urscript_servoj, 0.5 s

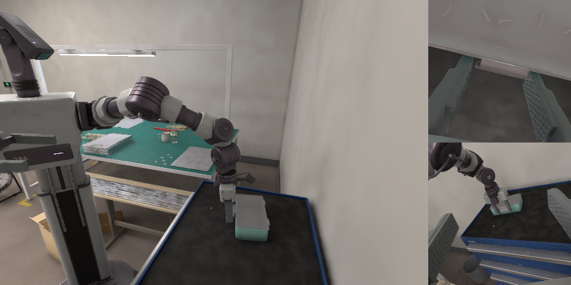R joints 60 29 -29 139 -58 -18 -70, 432 68 329, 32 94 -7, 94 -33 -12, 104. L joints 111 15 125 77 49 24 49, 515 548 29, 6 9 -99, 83 -56 0, 57. Torso joints 781. Camera 996 208 522, -81 46 -36, 48 88 2
servoj([1.0462, 0.5006, -0.5104, 2.4344, -1.0121, -0.3221, -1.2153]) # right
rq_move(0) # right
servoj([1.9355, 0.2705, 2.1753, 1.3444, 0.8567, 0.4149, 0.8479]) # left
rq_move(115) # left
set_torso([0.781])

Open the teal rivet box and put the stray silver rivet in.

servoj([1.0454, 0.4997, -0.5113, 2.4342, -1.0122, -0.3234, -1.2165]) # right
servoj([1.9165, 0.0452, 2.1326, 1.7120, 0.6388, -0.0656, 0.7727]) # left
